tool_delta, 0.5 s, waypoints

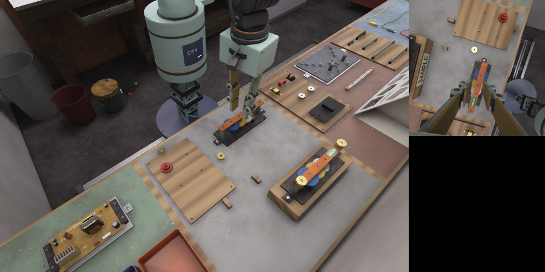R 93 525 517, 0 100 0, -73 0 68, 37. Camera 648, -3 79 61, 100 4 0

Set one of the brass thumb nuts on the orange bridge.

R603476525500500476500
